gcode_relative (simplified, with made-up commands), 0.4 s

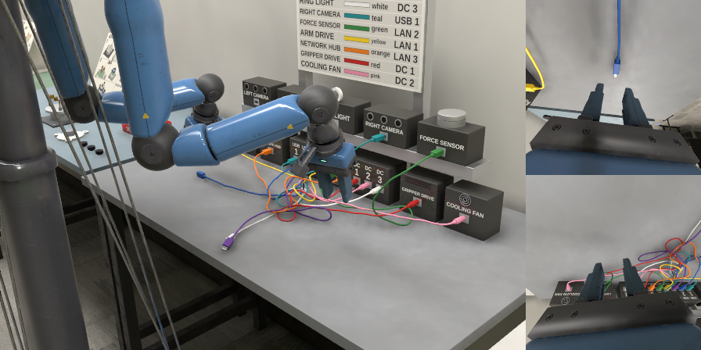R 382 -406 137, 33 10 -94, -29 96 0, 34. L 417 164 78, 4 42 -90, -100 9 0, 34. Base. Camera -462 -1209 654, 58 72 -38, 76 -64 -5

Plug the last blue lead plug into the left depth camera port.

T2 G91 G1 X0.1 Y-1.1 Z-4.4 A-0.2 B0.1 C0.7 S34.3
